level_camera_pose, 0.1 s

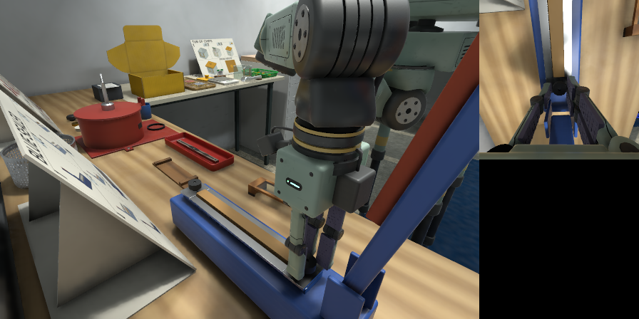R 83 252 233, 0 100 0, 77 0 63, 27. Base. Camera 1161, 0 46 89, 100 0 0
R521563308500600500577500563027 B500500500

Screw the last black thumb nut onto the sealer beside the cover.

R521563308500600500537500593038
